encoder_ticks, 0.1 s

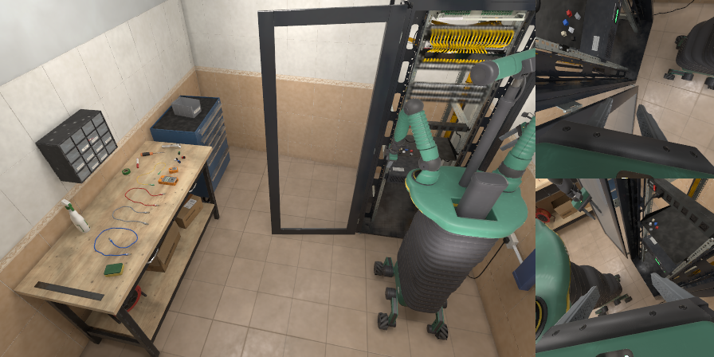R joints 33 2 -6 118 31 77 56, 355 -268 1341, 14 53 -84, 96 -29 -3, 110. L joints 48 30 24 139 27 -6 34, 403 321 1096, 34 1 -94, -94 0 -34, 52. Torso joints 877. Base. Camera -1344 763 2442, 72 18 -67, 19 -98 -5
2429,2071,1980,3394,2401,2925,2688,110,2596,2389,2320,3633,2350,1984,2439,52,877,0,0,2048

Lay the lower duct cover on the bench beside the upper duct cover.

2430,2072,1979,3394,2401,2926,2687,110,2556,2354,2345,3656,2384,1965,2469,52,877,0,0,2048
